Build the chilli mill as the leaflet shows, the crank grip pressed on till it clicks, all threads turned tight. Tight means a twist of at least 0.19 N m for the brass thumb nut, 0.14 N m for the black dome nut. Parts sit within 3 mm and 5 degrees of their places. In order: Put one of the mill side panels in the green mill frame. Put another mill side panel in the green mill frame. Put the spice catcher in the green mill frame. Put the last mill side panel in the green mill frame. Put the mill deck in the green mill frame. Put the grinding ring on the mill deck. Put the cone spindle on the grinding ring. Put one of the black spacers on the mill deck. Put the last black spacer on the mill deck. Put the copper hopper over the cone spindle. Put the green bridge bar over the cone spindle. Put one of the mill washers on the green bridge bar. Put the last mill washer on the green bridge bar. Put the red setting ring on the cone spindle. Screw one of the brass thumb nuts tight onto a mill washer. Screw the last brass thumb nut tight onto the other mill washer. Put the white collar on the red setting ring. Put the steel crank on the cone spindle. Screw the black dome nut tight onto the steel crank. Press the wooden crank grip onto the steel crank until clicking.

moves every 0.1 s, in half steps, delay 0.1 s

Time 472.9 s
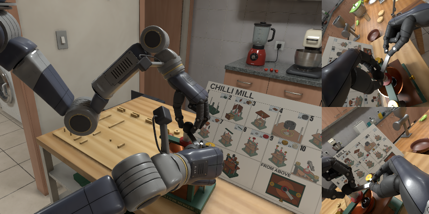C523 R524578369508536593600500492000t516539624i516556625m507545562r490543556l478542551e429593294 L519573388500600500411500546020t516472625i525435626m506437626r490457556l478458551e443576404

Lt500506500i499494500m500492500r500501502l500501501
Lt500504500i499495500r500500504l501503503
Lt500502500i499497500r500502506l500501504
Lm500499500r500501503l500501503
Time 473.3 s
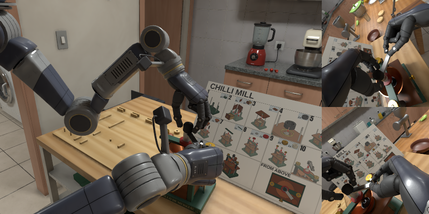C523 R524578369508536593600500492000t516539624i516556625m507545562r490543556l478542551e429593294 L518573389500600500411500546030t515476624i524431626m506431625r490458557l478459551e443576404

Lr500503504l500501505
Lr500502503
Lr500501503l501500504
Lr500500502l501500502
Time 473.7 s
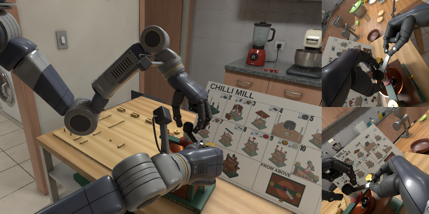C523 R524578369508536593600500492000t516539624i516556625m507545562r490543556l478542551e429593294 L518573389500600500411500546033t515477624i524429625m506429626r490460563l478461558e443576404

hold
Lr500499501
Rt493518492i504480491
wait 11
R498514504 L498500501500472500500
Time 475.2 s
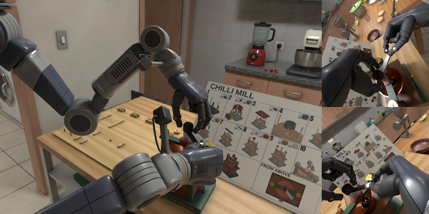C523 R524578369508536593600500492000t516539624i516556625m507545562r490543556l478542551e429593293 L518573389500600500411500546033t515477624i524429625m506429626r490460566l479461559e443576404

R498516504 L498502501500442500500
L499500498500432500500
R499518506 L499500498500432500500
R500520504 L500500500500434500500
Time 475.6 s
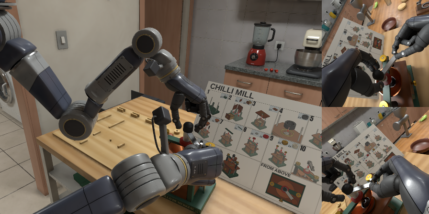C523 R524578369508536593600499492000t516539624i516556625m507545562r490543556l478542551e429593294 L518573389500600500401500513033t515477624i524429625m506429626r490460566l479461559e441578401

L500500500500434500500
Rt501519492i503482492 L500500500501434502500
R499520506 L500500500499432503500
L500500500500432500500
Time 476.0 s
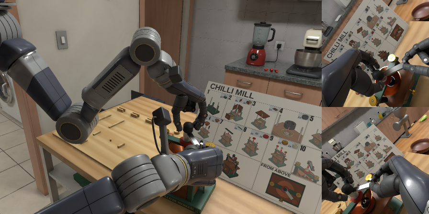C523 R524578369508536593600499492000t517539624i516556625m507545562r490543556l478542551e429593294 L518573388500600500410500456033t515477624i524429625m506429626r490460566l479461559e443578395

L501500502500438500500
L499500503500462500500
hold
hold
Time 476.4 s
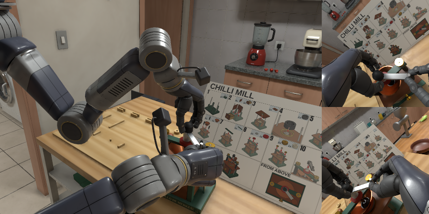C523 R524578369508536593600499492000t517539624i516556625m507545562r490543556l478542551e428593294 L518573388500600500432500427033t515477624i524429625m506429626r490460566l479461559e446574390

hold
Lt500498500i500503500m500503500
L501502502t500496500i500505500m500505500
L501502502498504501500i500505500m500505500
L498502501498508501500t499496500i500505500m501506500
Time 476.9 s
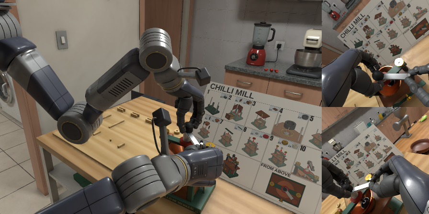C523 R524578369508536593600499492000t518539624i517556625m507545562r490543556l478542551e428593294 L518573388500600500431500428027t516475624i524433626m506432626r490460566l479461559e446574390

L498500501500520500500t499496500i500505500m501506500
L499500503500536500500t499502500i500505500m500506500
L499500503500542500500t500499500i500501500m500501500
L498500501499544498500t501489497i499505498m499504497r500500499l500499499
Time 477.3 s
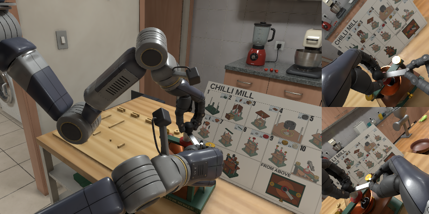C523 R524578369508536593600499492000t518539624i517556625m507545562r490543556l478542551e428593294 L518573388499600500421499439021t515473624i524436626m507437626r490460566l479461559e445576392

L497500499499544498500t502480494i498510496m499508495r500500497l501500497
L500498500500544500500t502475491i498514495m499511494
L500498500500544500500t501477492r500500497l501500497
L500498500499542498500i498515495m500510496r500500497l501500497
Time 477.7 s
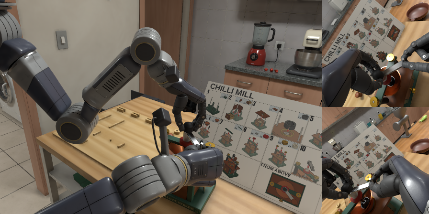C523 R524578369508536593600499492000t518539624i517556625m507545562r490543556l478542551e428593294 L518574388499600500404499473017t517470624i524436625m505440624r490460563l479461557e442578396

L500496500499542498500
L500496500499544498500t498478492r500500497l500500498
L499498498499544498500l500500498
L499498498500544500500t495478492r500499497
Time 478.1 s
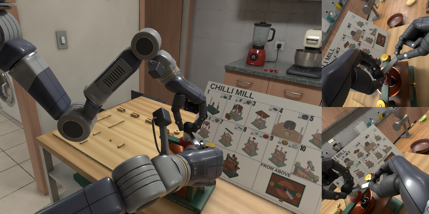C523 R524578369508536593600499492000t518539624i517556625m507545562r490543556l478542551e428593294 L518574389500600500400500501016t519470624i524436625m505441625r490460560l479461554e441579399

L499496498500544500500l500499498
L498496497500542500500
L498496497499526498500t493479493r500499499
L498496497499510498500
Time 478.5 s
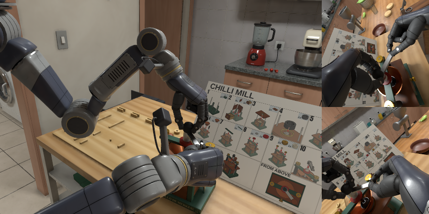C523 R524578369508536593600499492000t518539624i517556625m507545562r490543556l478542551e428593294 L518574389500600500406500535016t520469623i524436626m504440625r490459557l479460552e442578403

Lr500499499l500499499
Lt492479492r499499499
L500500500500500500500
hold
Lt490479492r500499499l500499500
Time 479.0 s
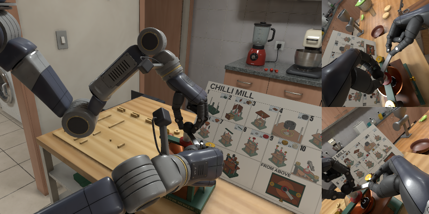C523 R524578369508536593600499492000t518539624i517556625m507545562r490543556l478542551e428593294 L518574389500600500407500536016t519469624i524436626m504440625r490458556l478459551e442578403

hold
L501500502500500500500
hold
hold
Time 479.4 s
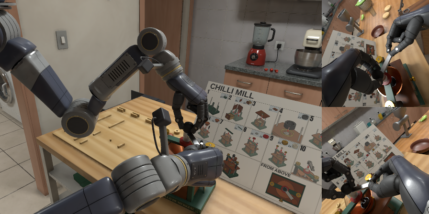C523 R524578369508536593600499492000t518539624i517556625m507545562r490543556l478542551e428593294 L518574388500600500407500536016t514469624i524437625m505439625r490457556l478458551e442577403

hold
Lt496480493i498513496
Lt498490497i499506498m501505498
Lt500501500i500499500m500499500
Lt500501500i500498500m500498500
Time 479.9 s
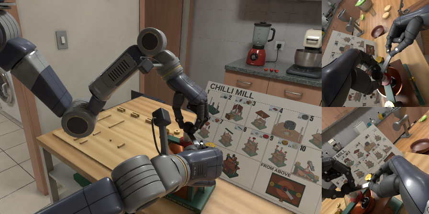C523 R524578369508536593600499492000t519539624i517556625m507545562r490543556l478542551e428593294 L518574388500600500407500536017t513470624i524437625m505439625r490457556l478458551e442577403

Lt499502500i499497500m499497500
Lt499503500i499497500m500496500
Lt500506500i499494500m500492500r500502502l500501502
Lt501506500m501494500r500501504l500501503
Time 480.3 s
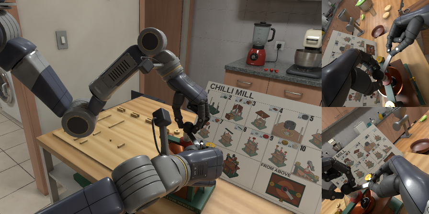C523 R524579369508536593600499492000t518539624i517556625m507545562r490543556l478542551e428593294 L519574389500600500407500536023t514473624i524433626m504436625r490457556l478458551e442577403

Lt501503500i500497500m501496500r500503505l501502506
Lt501500500r500501506l501501503
Lm501499500r500500504
Lr500500504l500500502
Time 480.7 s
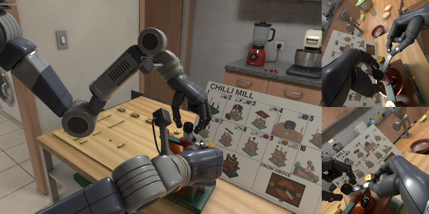C523 R524579369508536593600499492000t518539624i517556625m507545562r490543556l478542551e428593294 L519574389500600500407500536034t514478624i524429626m505430625r490460560l478460555e442577403

Lr500500502
L498500501r500500502
Ll500500502
Lr500500501
Ll501500501
Ll501501501
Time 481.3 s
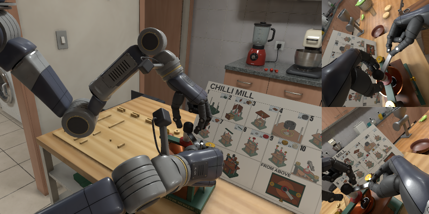C523 R524579369508536593600499492000t518539624i517556625m507545562r490543556l478542551e428593294 L519574389500600500407500536033t515477624i524429626m506429625r490460566l479460559e442577403

hold
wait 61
L497498499498474501500
R497518507 L497496499498448501500
R497520507 L499498498500438500500
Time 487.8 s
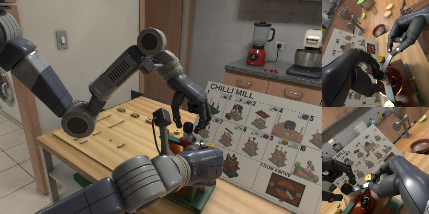C523 R524579369508536593600499492000t518539624i517556625m507545562r490543556l478542551e428593294 L518573389500600500404500528033t515477624i524429626m506429625r490460566l479461560e442578402

L500498500500436500500
R498522508 L500500500501434502500
L500500500501434502500
L500500500500436500500
